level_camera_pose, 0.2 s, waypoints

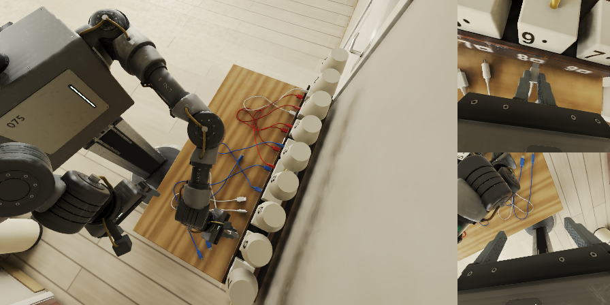R -252 518 37, 0 100 0, -67 0 -74, 110. L -27 842 -22, 55 79 -27, -44 0 -90, 16. Camera 1728, -4 94 34, 100 4 0
R437630259500600500433500426110 L493711245555579473456500410016

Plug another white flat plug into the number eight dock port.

L495711244555579472455500411000
